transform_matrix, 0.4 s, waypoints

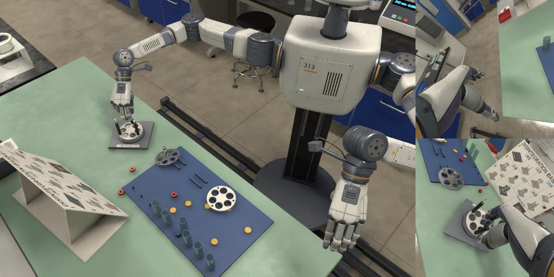R 296 -687 82, 3 1 -100, 97 25 3, 25, tips 15 27 124, 23 67 125, 6 67 125, -10 41 66, -22 39 59. L 608 112 230, 0 0 -100, -100 0 0, 96, tips 15 12 123, 21 -106 124, 4 -106 125, -13 -107 122, -28 -104 102. Base. Camera 1084 14 1008, -61 -28 -74, -37 93 -6
right matrix: -0.253 0.967 0.029 0.296 0.967 0.253 0.007 -0.687 -0.001 0.030 -1.000 0.082; gripper: 0.025; thumb: 0.015 0.027 0.124; index: 0.023 0.067 0.125; middle: 0.006 0.067 0.125; ring: -0.010 0.041 0.066; little: -0.022 0.039 0.059
left matrix: 0.001 -1.000 -0.001 0.608 -1.000 -0.001 0.000 0.112 0.000 0.001 -1.000 0.230; gripper: 0.096; thumb: 0.015 0.012 0.123; index: 0.021 -0.106 0.124; middle: 0.004 -0.106 0.125; ring: -0.013 -0.107 0.122; little: -0.028 -0.104 0.102
base: 0.000 0.000 0.000

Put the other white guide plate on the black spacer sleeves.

right matrix: -0.253 0.967 0.028 0.296 0.968 0.253 0.006 -0.687 -0.001 0.028 -1.000 0.114; gripper: 0.086; thumb: 0.015 -0.006 0.124; index: 0.023 0.100 0.125; middle: 0.006 0.101 0.125; little: -0.021 0.039 0.059
